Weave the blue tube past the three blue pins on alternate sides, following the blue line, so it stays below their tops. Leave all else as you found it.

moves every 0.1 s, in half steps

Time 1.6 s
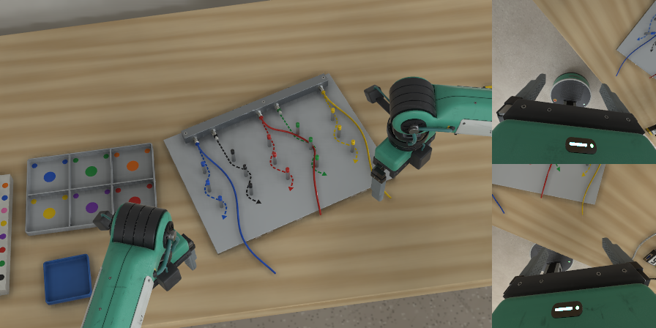C559 R548827435500600500570500571110e639785424 L444819378500600500570500571110e428772286

R501498498500500500496 L501498496
R482500497502502501500
R455504497505508504500
R427508499507512504500
R406510500509514505500
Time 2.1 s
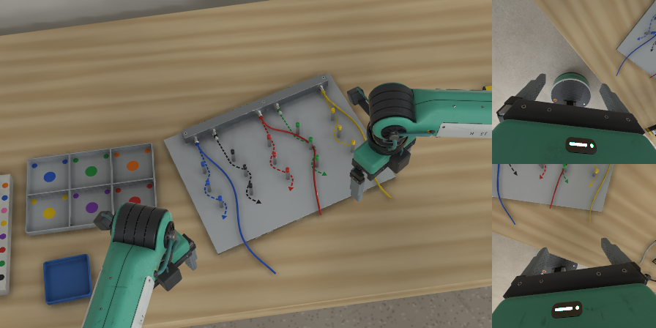C559 R536828435498600504575499566106e632783427 L444819378500600499570501571110e428772286

R396514499511516505500
R394514499510518507500e404482514 L499498498
R396516497510518507500e401484509
R396516499512516508500e402490505
R394520499512516508500e401494501
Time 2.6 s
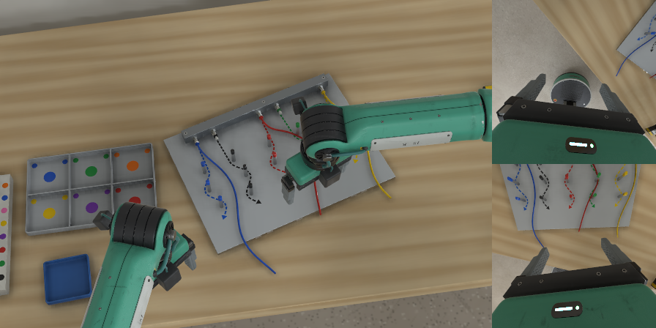C559 R506833435494599514585498553106e606779430 L444819378500600499570501571110e428772286

R396520499510518507500
R395522501512518508500
R395524501512516510500
R408524499510514507500
R427520499508512507500
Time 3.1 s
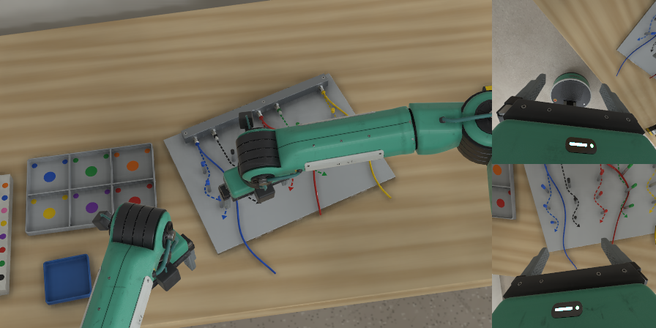C559 R479841435491597524592499539106e579780427 L444819378500600499570501571110e428772286

R448512501506510506500
R466508500505506504500
R482504499
R494500498
hold
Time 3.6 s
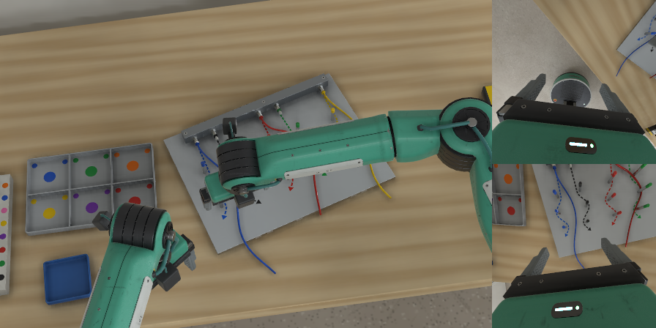C559 R472842436490596527593500536106e571781425 L444819378500600499570501571110e428772286

hold
hold
R501498498
R501496498
R502496499500502500500
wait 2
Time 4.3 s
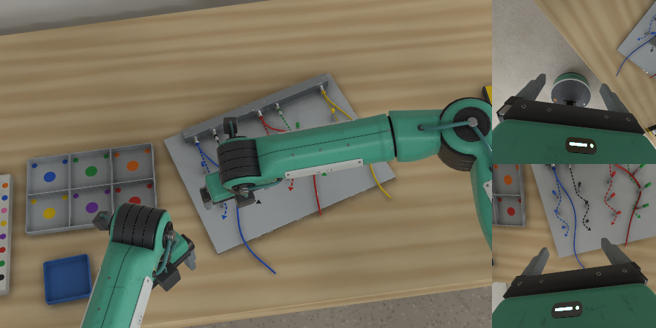C559 R472842436490596527594500535106e571781425 L444819378500600499570501571110e428772286

R501502496498500499460
R501530496490508499460
R499558498480518496460
R499572498475520494460
R499572496475520494466
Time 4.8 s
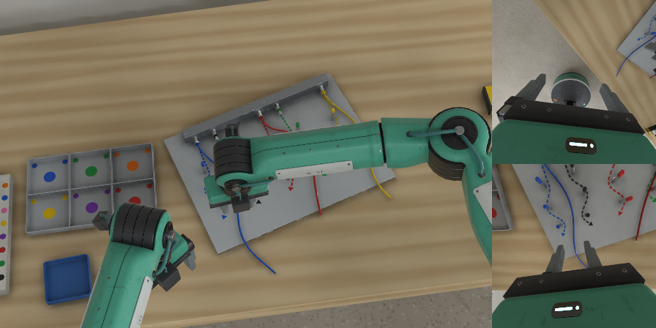C559 R472855435496599513597501523029e568788425 L444819378500600499570501571110e428772286

R499562496478518495500
R499550496483516495500
R501534498489512496500
R501522498492506500500
R501510498
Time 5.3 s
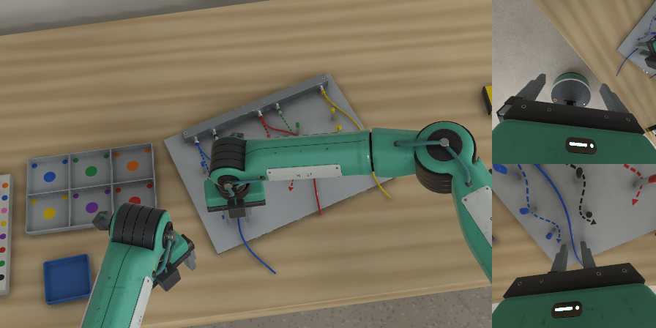C559 R472866435500600500599500512026e564797425 L444819378500600499570501571110e428771286

R501502498500502500500
hold
hold
R501498498
R501502498
R501506498
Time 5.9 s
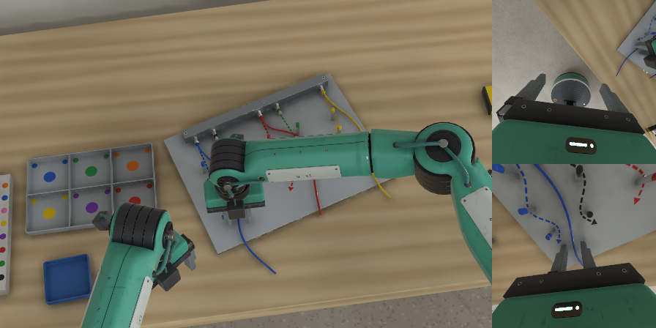C559 R471867435500600500599500511026e563798425 L444819378500600499570501571110e428772286

R500508500
R500510500e491500495
R501510498e493500496
R501498498e492508498
Re492508498
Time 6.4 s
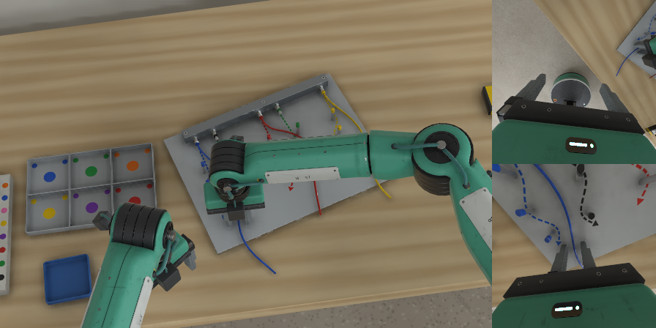C559 R471869435500600500599500511026e563798424 L444819378500600499570501571110e428771286

hold
hold
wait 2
R503498497500500500474
hold
hold
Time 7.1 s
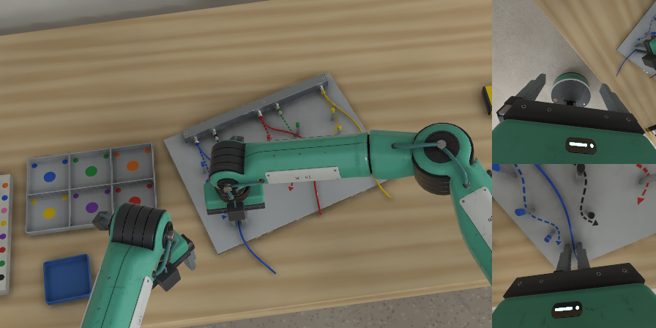C559 R471869435500600500599500511003e563798425 L444819378500600499570501571110e428771286

hold
hold
hold
R500490500496498507500
R499478502493498515500
R497466503490498520500
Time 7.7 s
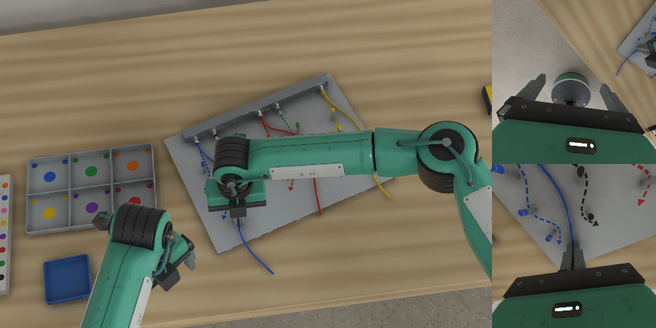C559 R471867435495600497599506512002e566798426 L444819378500600499570500571110e428771286

R493458502486496525500
R491454503485496529500
R488454505485496529500
R484452504484494526500
R482452505484492526500
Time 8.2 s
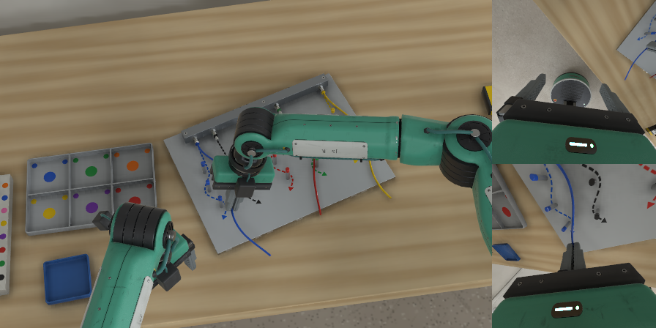C559 R468855437471594483594532514002e576800429 L444819378500600499570501571110e428771286

R475454505482492526500
R473458506482490524500
R466464508483490522500
R462472509481490521500
R457482510483490522500
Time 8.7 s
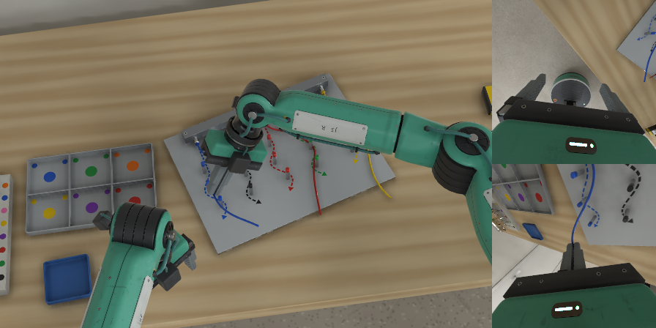C559 R459844440454581463583554514002e573805428 L444819378500600499570501571110e428771286

R453492509485492522500
R455502505485492522500
R456510499485490522500
R463522493488488519500
R470530482490486512500
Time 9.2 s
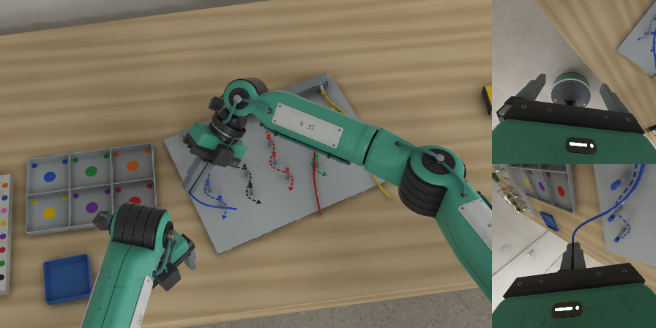C559 R447846441444563447569572513002e558813422 L444819378500600499570501571110e428771286

R492534470496482499500
R518532464504478487500
R537528469512478481500
R549522477515476479500
R552512489517474480500
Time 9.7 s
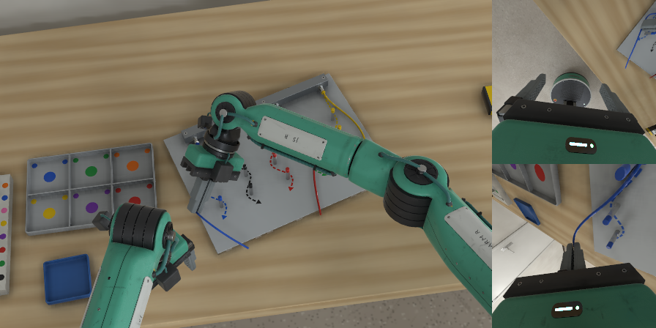C559 R452855434462571441572563529002e553814419 L444819378500600499570501571110e428771286

R551502499517474478500
R549488511519476479500
R546478520521478479500
R543480530522478482500
R541490536524478484500
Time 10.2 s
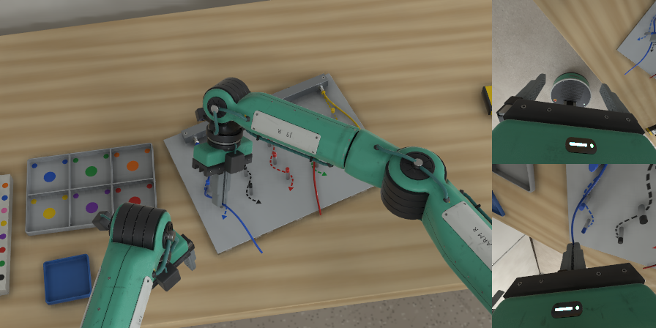C559 R464853439489586450572541556002e550806418 L444819378500600499570501571110e428771286

R538504533526480489500
R532516525531484495500
R527530515532486497500
R520536502532488499500e536494519
R513540491533488502500
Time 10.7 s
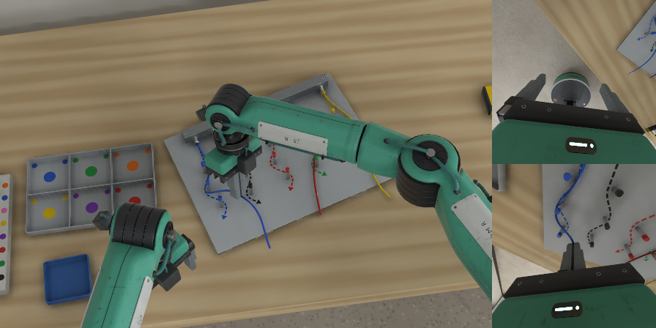C559 R472859445501597475564518575002e558802422 L444819378500600499570501571110e428772286

R509538484531488501500
R506532481525490501500
R503524482518492503500
R502516486514494502500
R501510490510496501500
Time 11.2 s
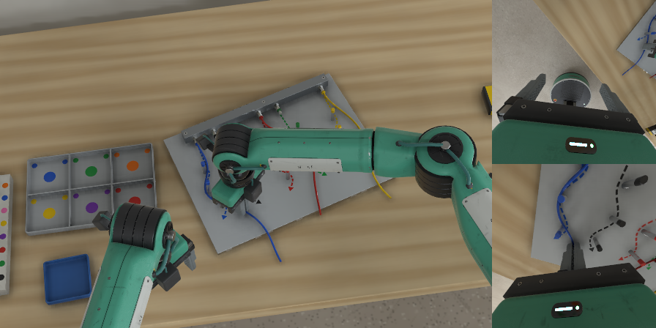C559 R473868441500600498557502582002e565802425 L444819378500600499570501571110e428772286

R500502494
R501498496
hold
hold
R501498498500500500534
hold
